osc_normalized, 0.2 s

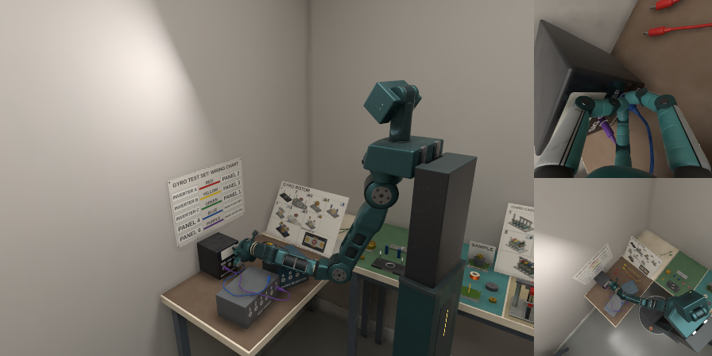R 617 229 63, 72 4 -69, -68 -13 -72, 0, tips 0 1 142, 10 6 149, -11 6 149. Base. Camera -456 961 867, 72 -62 -31, -67 -75 -4

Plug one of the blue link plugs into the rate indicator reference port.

[-0.030, -0.003, 0.010, -0.004, 0.006, -0.001, 0.90, 0.000, -0.028, 0.026, 0.090, 0.053, 0.099, -0.090, 0.053, 0.099, 0.000, 0.000, 0.000]
